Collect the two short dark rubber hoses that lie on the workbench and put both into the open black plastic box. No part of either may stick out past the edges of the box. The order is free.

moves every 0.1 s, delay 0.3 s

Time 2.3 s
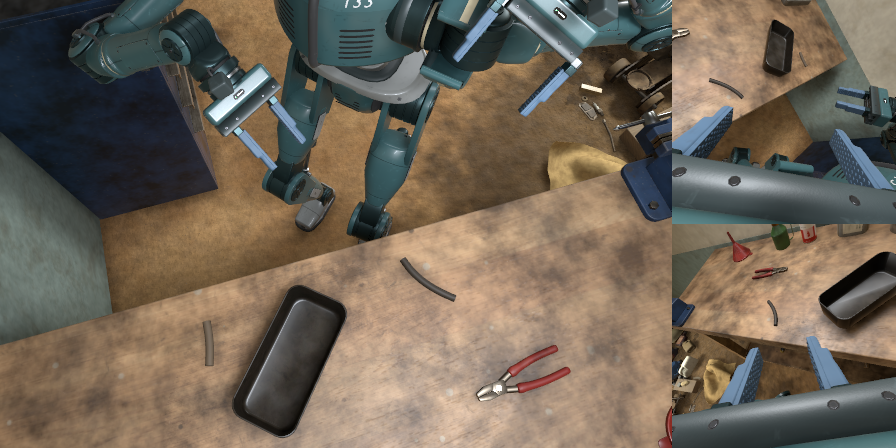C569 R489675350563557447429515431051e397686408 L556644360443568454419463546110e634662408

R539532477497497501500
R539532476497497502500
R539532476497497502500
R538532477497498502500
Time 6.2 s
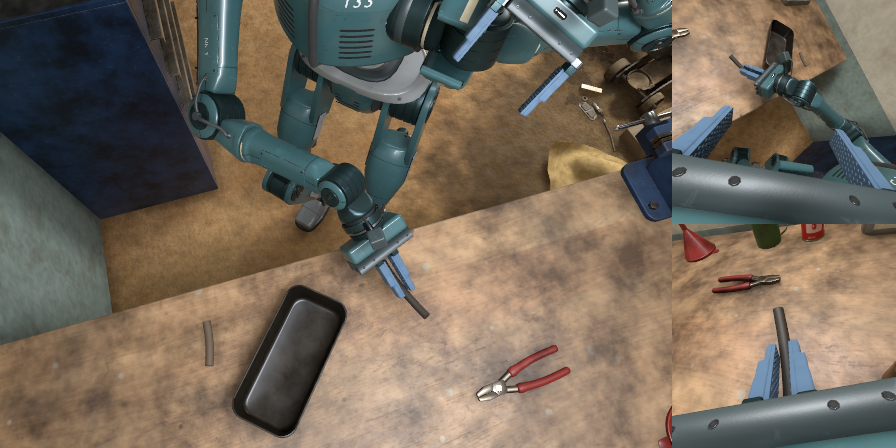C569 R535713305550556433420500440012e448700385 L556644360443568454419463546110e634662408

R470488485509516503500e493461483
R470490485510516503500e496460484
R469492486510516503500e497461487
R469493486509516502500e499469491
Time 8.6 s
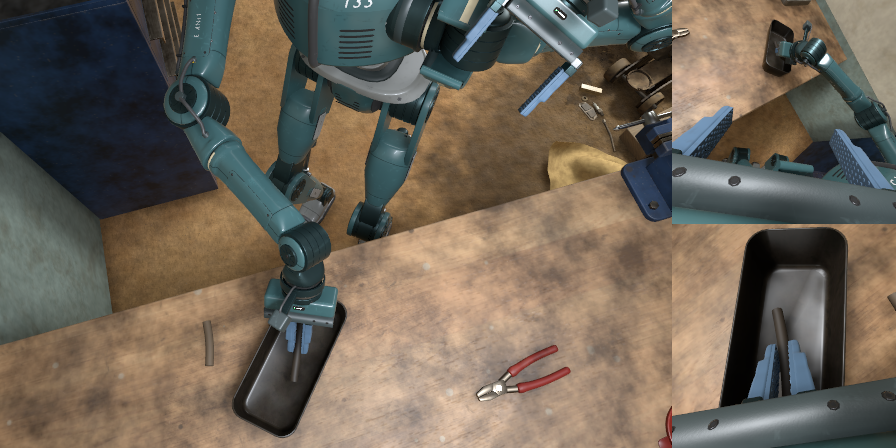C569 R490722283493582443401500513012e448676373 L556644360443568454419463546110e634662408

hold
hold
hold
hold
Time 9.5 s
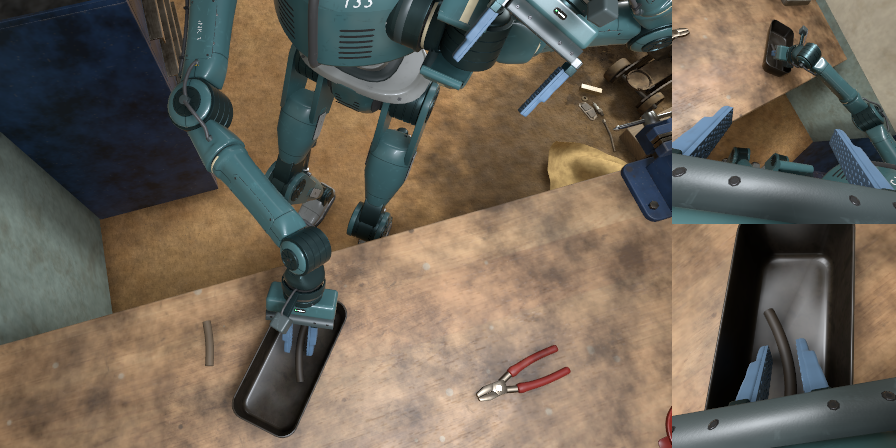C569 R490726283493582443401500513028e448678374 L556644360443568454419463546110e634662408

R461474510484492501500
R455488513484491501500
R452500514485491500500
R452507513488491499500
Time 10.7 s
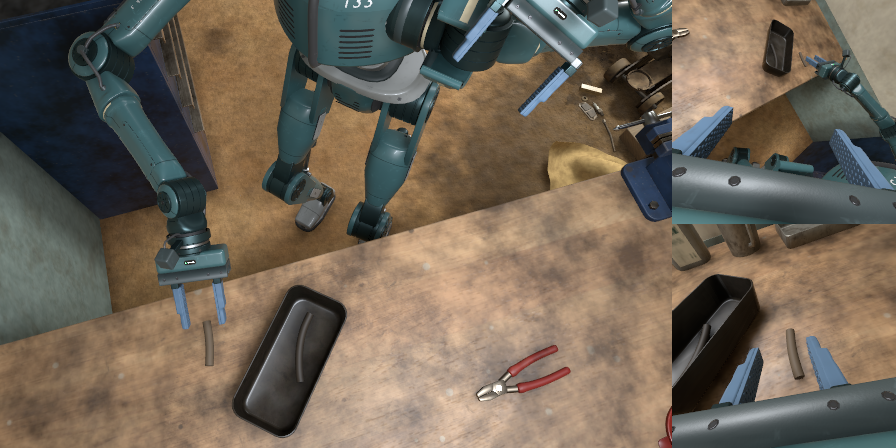C569 R449716292514555418401500484050e401681400 L556644360443568454419463546110e634662408

R500501499
R502510493
R504520487
R504524486
R503522487500500500460
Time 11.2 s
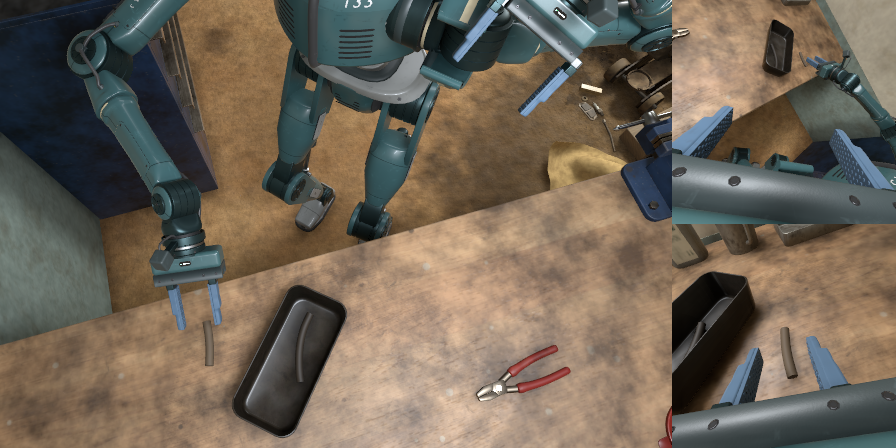C569 R448717291514555418401500483050e401681400 L556644360443568454419463546110e634662408

R502516490500500500460
R502511493500500500460
R500506497500500500460
R500502499
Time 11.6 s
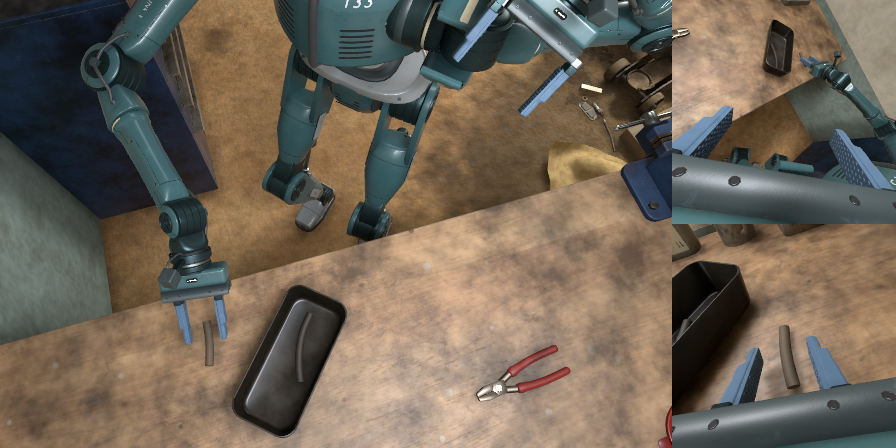C569 R450726286514555418401500483050e406685397 L556644360443568454419463546110e634662408

hold
R500500500
hold
hold
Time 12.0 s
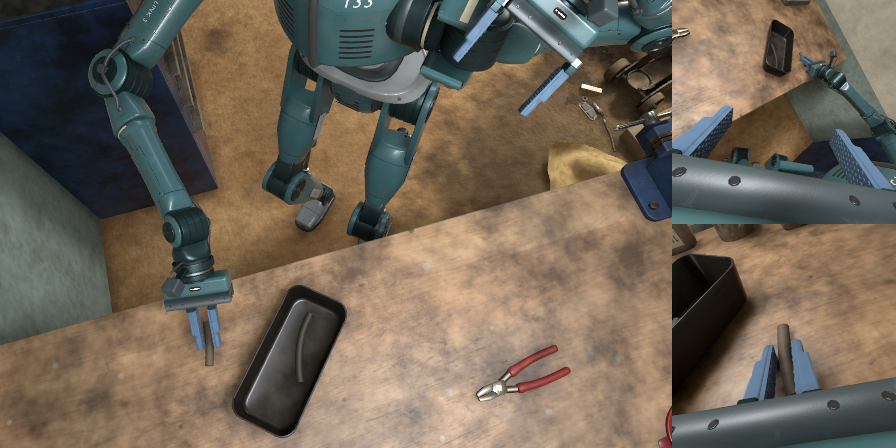C569 R450729284514555418401500483014e408686396 L556644360443568454419463546110e634662408

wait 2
R505488499500501500500e499493497
R511475497500502500500
R520465495500504500500
R526463494500507500500
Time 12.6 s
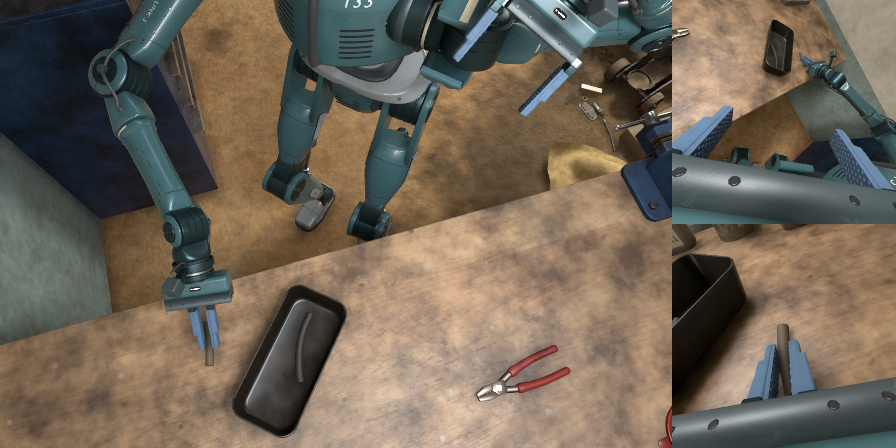C569 R450729284514555418401500484013e408687396 L556644360443568454419463546110e634662408

R533465494500508500500
R537470493501508500500e527489475
R541479493506508500500
R543486493511509500500
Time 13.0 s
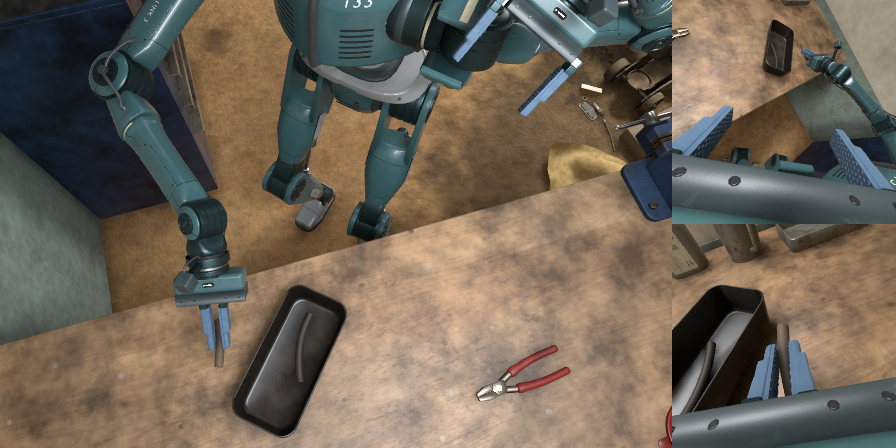C569 R459714282508555417400500491013e411683391 L556644360443568454419463546110e634662408

R543493493513508500500
R540498494512507500500
R533503497510505500500
R525505498507503499500e529489491
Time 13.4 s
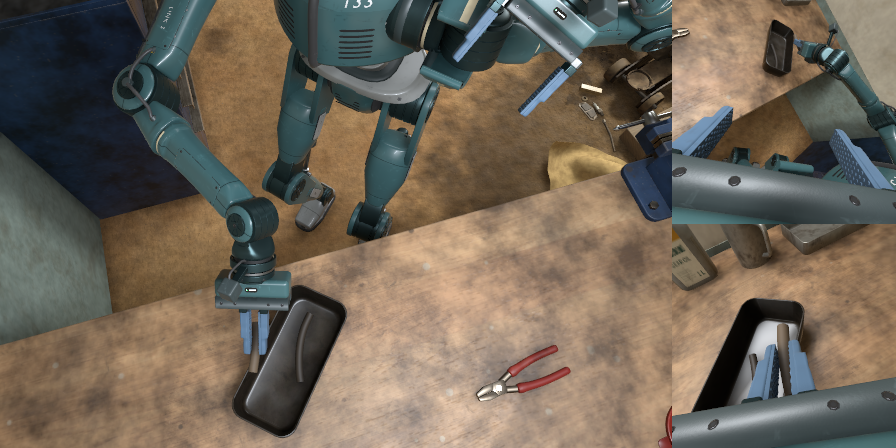C569 R476706279498564423400500503013e425677380 L556644360443568454419463546110e634662408

R513503498
hold
hold
hold
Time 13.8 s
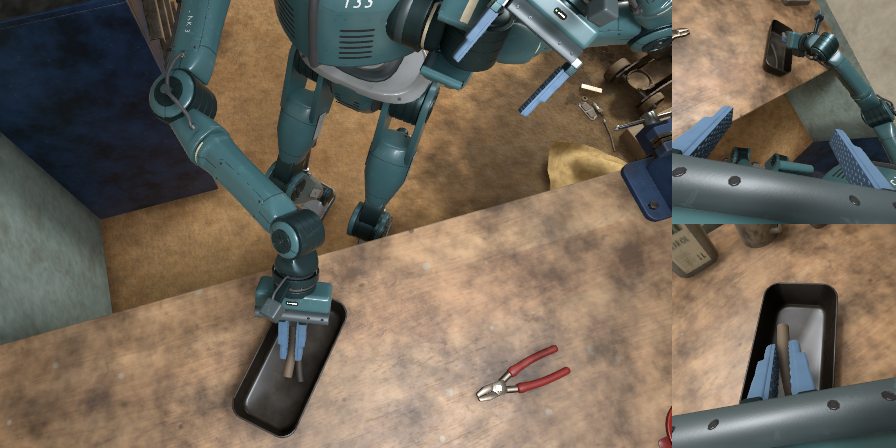C569 R489707278493573432400500509013e443672373 L556644360443568454419463546110e634662408

R500515500
R500530500
R500536500
R501532500
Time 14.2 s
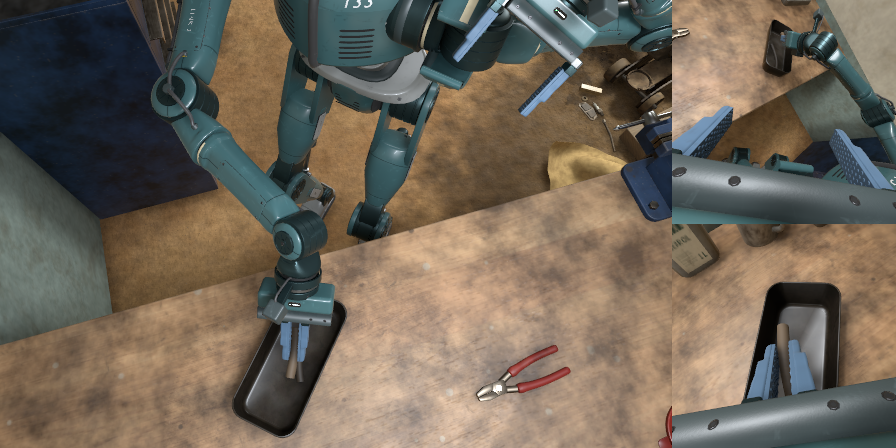C569 R489708278494573432400500509013e444671372 L556644360443568454419463546110e634662408

R501525501e504507501
R500518501500500500515e502500499
R499509500e500497499
hold
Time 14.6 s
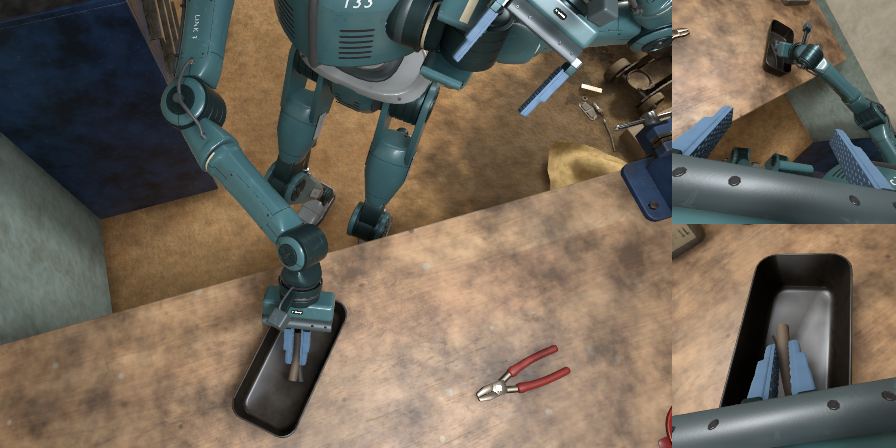C569 R489722278494573432400500509013e446677374 L556644360443568454419463546110e634662408

hold
R500500500
hold
hold
hold
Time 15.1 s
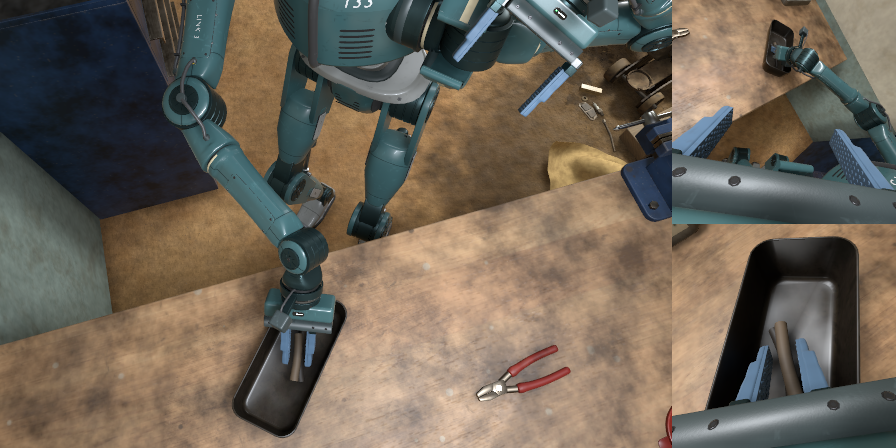C569 R489725278494573432400500509028e446677374 L556644360443568454419463546110e634662408

R499485506498500501500
R497470512494499501500
R495458520490498501500
R494454526487498501540
R494454531489497501540
R493458534493497500540
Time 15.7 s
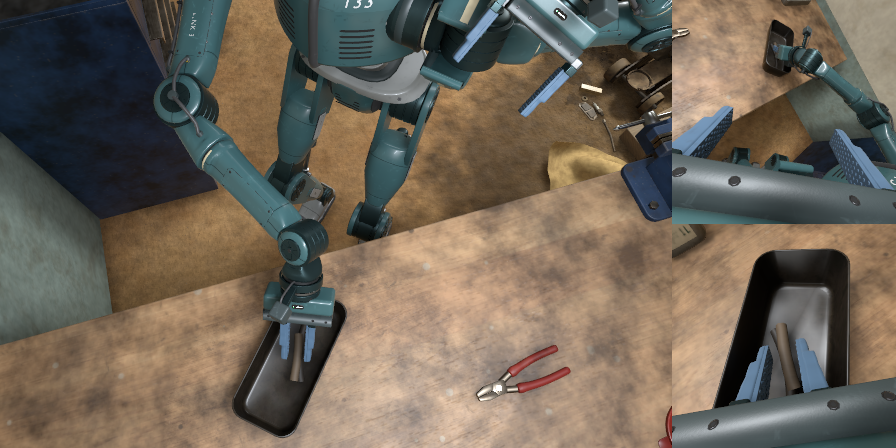C569 R489719280494570429400500509028e441675374 L556644360443568454419463546110e634662408

R493463535497498500540
R494468534499498500532
R495476529
R496483521501499500500
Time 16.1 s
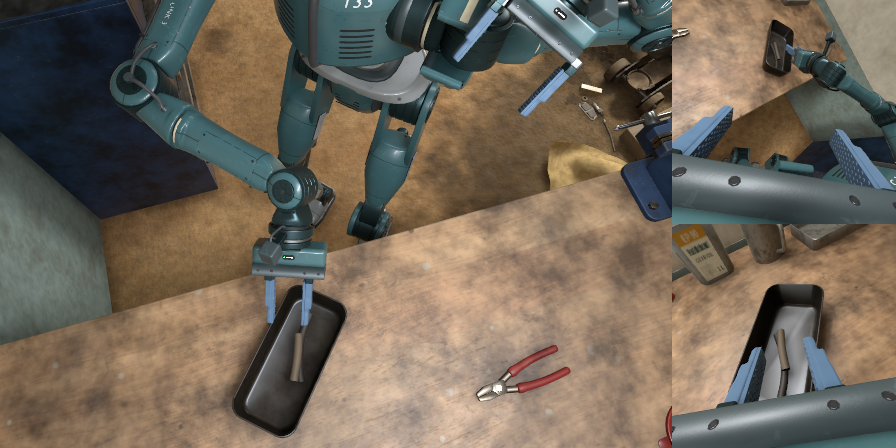C569 R486701293496559420400500505048e425671378 L556644360443568454419463546110e634662408

R498491511
hold
hold
hold
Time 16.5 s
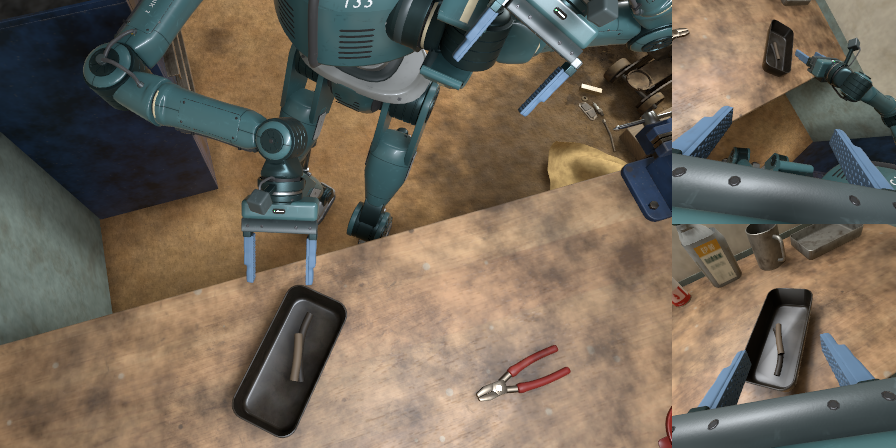C569 R484690305498559419400500502080e417667382 L556644360443568454419463546110e634662408

hold
hold
hold
hold
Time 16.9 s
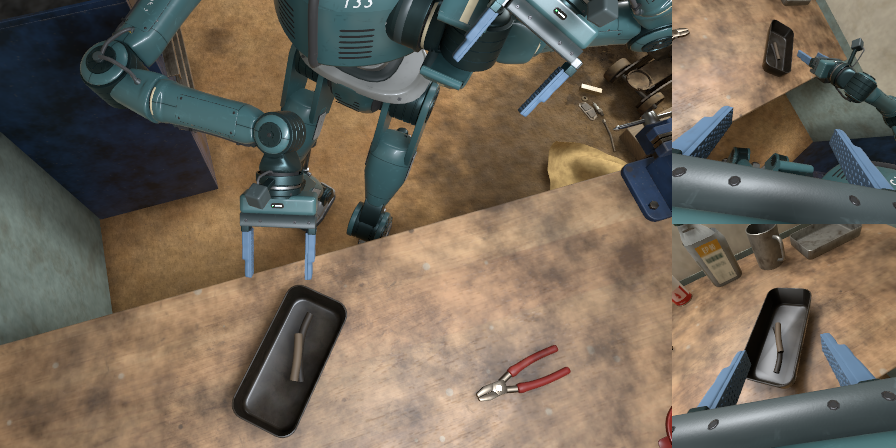C569 R484689306498559419400500502080e417666382 L556644360443568454419463546110e634662408

hold
hold
hold
hold
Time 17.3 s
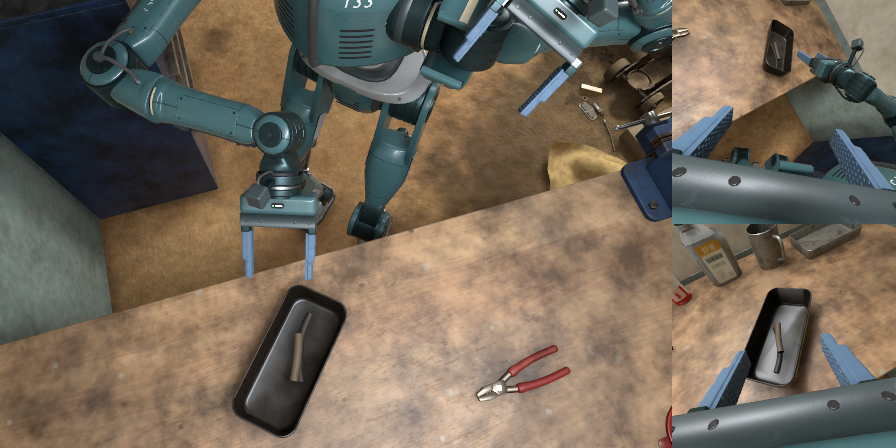C569 R484689306498559419400500502080e417666382 L556644360443568454419463546110e634662408

done
